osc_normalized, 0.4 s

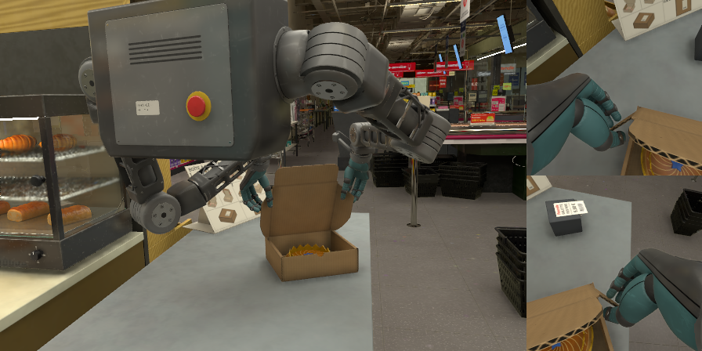R 657 -95 1029, -27 32 -91, 95 -3 -30, 14, tips 15 31 124, 21 59 126, 4 60 125, -12 59 122. L 492 109 1026, 21 -33 -92, -21 -94 28, 15, tips 15 -31 124, 21 -62 125, 4 -60 125, -12 -61 121. Base. Camera -685 -467 1344, 88 44 -17, 44 -90 -4

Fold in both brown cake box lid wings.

[0.005, 0.014, -0.030, 0.000, 0.000, 0.000, 0.78, 0.000, -0.014, 0.001, 0.000, 0.004, -0.002, 0.000, -0.040, 0.000, 0.000, -0.034, 0.001, 0.017, 0.006, -0.028, 0.000, 0.000, 0.000, 0.77, 0.000, 0.013, 0.000, 0.000, 0.035, 0.001, 0.000, -0.005, 0.001, 0.000, 0.037, 0.000, 0.000, 0.000, 0.000]
